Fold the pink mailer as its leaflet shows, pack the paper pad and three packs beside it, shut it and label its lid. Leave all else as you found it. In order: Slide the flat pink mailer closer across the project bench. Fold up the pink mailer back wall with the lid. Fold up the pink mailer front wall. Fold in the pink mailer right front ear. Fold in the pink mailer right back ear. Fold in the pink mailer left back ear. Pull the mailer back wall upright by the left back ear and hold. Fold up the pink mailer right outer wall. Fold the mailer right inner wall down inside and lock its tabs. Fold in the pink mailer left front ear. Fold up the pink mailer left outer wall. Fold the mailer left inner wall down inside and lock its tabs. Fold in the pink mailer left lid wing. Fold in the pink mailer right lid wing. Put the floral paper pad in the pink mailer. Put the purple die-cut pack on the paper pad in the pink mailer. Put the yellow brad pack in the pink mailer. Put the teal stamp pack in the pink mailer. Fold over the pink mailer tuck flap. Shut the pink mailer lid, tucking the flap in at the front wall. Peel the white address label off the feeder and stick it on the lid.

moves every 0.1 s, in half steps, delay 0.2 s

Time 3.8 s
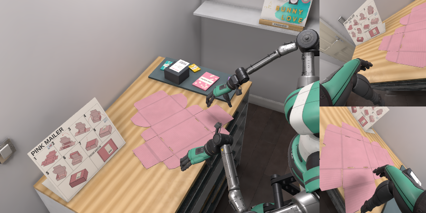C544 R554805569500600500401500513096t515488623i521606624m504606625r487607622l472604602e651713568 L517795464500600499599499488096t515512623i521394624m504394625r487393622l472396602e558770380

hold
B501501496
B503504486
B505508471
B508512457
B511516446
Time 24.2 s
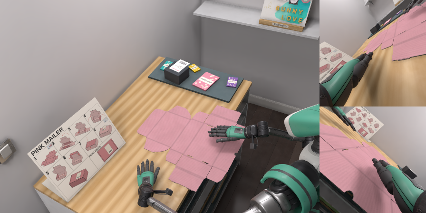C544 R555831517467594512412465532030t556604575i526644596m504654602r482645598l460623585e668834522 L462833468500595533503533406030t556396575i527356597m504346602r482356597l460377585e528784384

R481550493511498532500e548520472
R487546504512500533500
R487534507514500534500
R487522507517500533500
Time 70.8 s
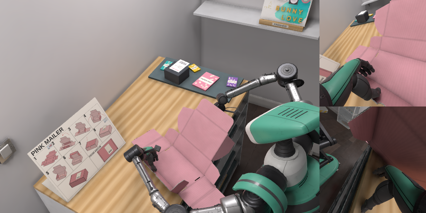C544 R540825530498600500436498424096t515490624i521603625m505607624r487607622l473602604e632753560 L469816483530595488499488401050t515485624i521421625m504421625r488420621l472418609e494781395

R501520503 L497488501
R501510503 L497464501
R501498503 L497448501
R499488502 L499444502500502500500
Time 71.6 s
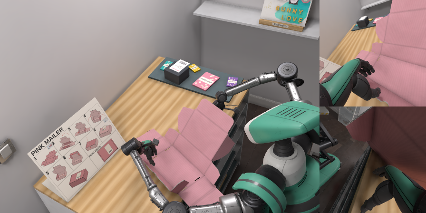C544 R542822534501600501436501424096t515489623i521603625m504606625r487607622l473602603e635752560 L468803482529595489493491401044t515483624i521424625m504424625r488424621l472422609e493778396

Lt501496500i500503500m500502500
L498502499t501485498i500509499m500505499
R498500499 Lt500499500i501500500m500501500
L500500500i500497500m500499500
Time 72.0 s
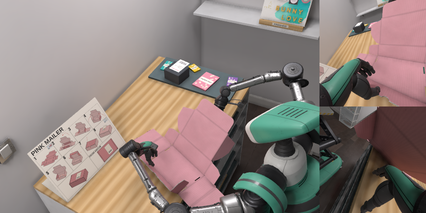C544 R546821539501600501436502424096t515488623i521601626m504606625r487607622l473602603e639753560 L468802480527596491486494401034t515477624i521429625m504427625r488425621l472423609e494777394

hold
R506498505 L502498496502502501500
R519496521 L503496486505512503500
R532492539 L504494475509520505500
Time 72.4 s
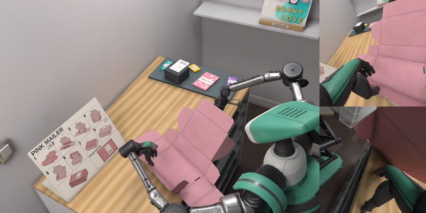C544 R547821539501600501436502424096t515488623i521601626m504606625r487607622l473602603e639753560 L468802479527596491485495401040t515480624i521426625m504426625r488425621l472423609e494777394

R544486554500502500500 L504496470513526505500
R552482562500504500500 L500498469515530505500
R559472566500510500500 L499498470516530504500
R565464566500514500500 L497498470516530504500
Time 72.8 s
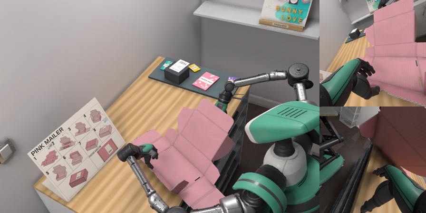C544 R557818551501600501434501425096t515488623i521601626m504606625r487607622l473602603e649755560 L468801473522598496465504407040t515480624i521426625m504426625r488425621l472423609e494778390

R569458566500516500500 L497500470513530505500
R572454566500518500500 L497498470513532505500
R572454566500518500500 L497500470515532505500
R571454567500518500500 L497500471515530505500
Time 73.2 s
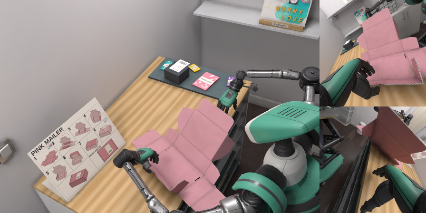C544 R571810564500600500426500433096t515488623i521601626m504606625r487607622l473602603e665761556 L467801467519598502446512416040t515480624i521426625m504426625r488425621l472423609e495780389

R571454567500518500500 L497498471513530505500
R562460558501516498500 L498500472513530505500
R535478533501510498500 L500508478512526504500
R511492510 L505520485510520503500e502502492
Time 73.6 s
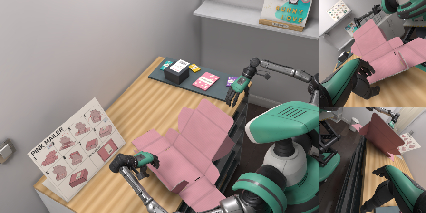C544 R586801577499600500418499443096t515488623i521601626m504606625r487607622l473602603e674767552 L467801462516598510428519433040t515480624i521426625m504426625r488425621l472423609e495781388

L513534500
L518538509500504500500
L512524508
hold
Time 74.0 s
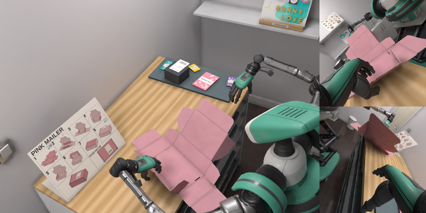C544 R588800578500600500417500444096t515488623i521601626m504606625r487607622l473602603e674767552 L469807461516598512422520441040t515480624i521426625m504426625r488425621l472423609e496782386

hold
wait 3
L503498499
hold
hold
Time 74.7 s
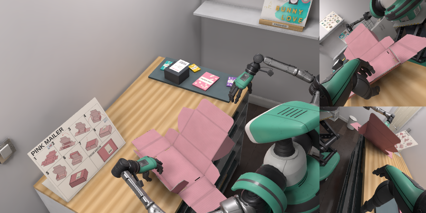C544 R588800578500600500417500444096t515488623i521601626m504606625r487607622l473602603e674767552 L469808461516598512422520441040t515480624i521426625m504426625r488425621l472423609e496783386

L501498498
hold
R503498504
R505498507500502500500
R510496512500504500500
R514496516502506501500
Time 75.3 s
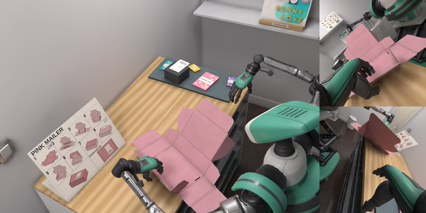C544 R588800579500600500417500445096t515488623i521601626m504606625r487607622l473602603e674767552 L470807461516598512422520441040t515480624i521426625m504426625r488425621l472423609e496783386

R519496521502508501500
R522496522502510501500
R523496525502510501500
R525496526500510500500
